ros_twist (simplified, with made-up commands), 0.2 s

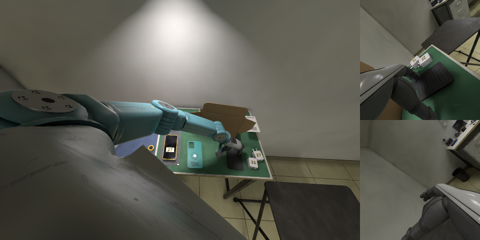R 202 -509 103, 81 57 11, 58 -81 -11, 96, tips 15 -12 123, 21 106 124, 4 106 125. L 504 68 22, 1 0 -100, -70 71 -1, 91, tips 15 5 125, 21 -99 125, 4 -101 125. Base. Head 42 52. Camera 80 50 728, 46 41 -79, 67 -74 0

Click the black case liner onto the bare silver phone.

right_twist: {linear: {x: 0.000, y: 0.000, z: 0.000}, angular: {x: 0.00, y: 0.00, z: 0.00}}
right_gripper: {position: 0.096}
right_thumb: {thumb_x: 0.000, thumb_y: 0.000, thumb_z: 0.000}
right_index: {index_x: 0.000, index_y: 0.000, index_z: 0.000}
right_middle: {middle_x: 0.000, middle_y: 0.000, middle_z: 0.000}
left_twist: {linear: {x: -0.071, y: 0.065, z: 0.000}, angular: {x: 0.02, y: -0.02, z: 0.14}}
left_gripper: {position: 0.089}
left_thumb: {thumb_x: 0.000, thumb_y: 0.000, thumb_z: 0.000}
left_index: {index_x: 0.000, index_y: 0.000, index_z: 0.000}
left_middle: {middle_x: -0.001, middle_y: 0.009, middle_z: -0.003}
cmd_vel: {linear: {x: 0.000, y: 0.000}, angular: {z: 0.00}}
head: {pan: 0.00, tilt: 0.00}
